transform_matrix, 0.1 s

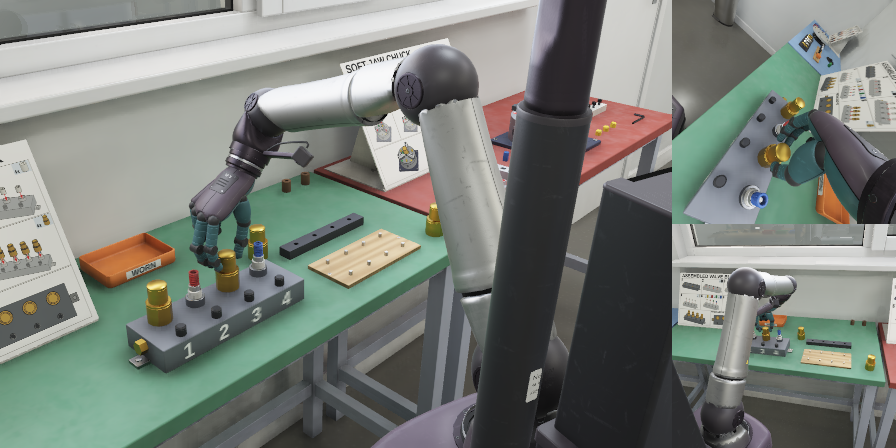R 526 182 99, 1 0 -100, -31 95 -1, 32, tips 15 23 125, 24 71 125, 6 71 126, -10 40 66, -22 39 60. Base. Camera -397 541 644, 77 -47 -44, -51 -86 2
matrix: -0.951 -0.308 0.012 0.526 -0.308 0.951 -0.004 0.182 -0.010 -0.008 -1.000 0.099; gripper: 0.032; thumb: 0.015 0.023 0.125; index: 0.024 0.071 0.125; middle: 0.006 0.071 0.126; ring: -0.010 0.040 0.066; little: -0.022 0.039 0.060
base: 0.000 0.000 0.000

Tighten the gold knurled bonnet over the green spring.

matrix: -0.617 -0.787 0.001 0.525 -0.787 0.617 -0.004 0.181 0.003 -0.003 -1.000 0.098; ring: -0.010 0.040 0.065; little: -0.021 0.040 0.060
